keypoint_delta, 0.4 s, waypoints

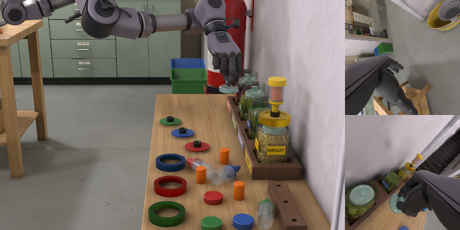R 160 351 1309, 2 100 -6, 32 -7 -94, 9, tips 14 34 123, 21 57 125, 5 59 125, -12 42 56, -28 39 51. L -429 327 2197, -65 74 19, -64 -39 -66, 96, tips 15 12 123, 26 -105 124, 5 -106 125, -16 -106 122, -40 -102 103. Base. Camera 507, 0 33 95, 100 0 0

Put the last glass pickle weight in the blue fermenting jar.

R570474423501499490496500507t503520493i499490496m500489495r500501500l500501500 L500500500500500500500500500 B500500500
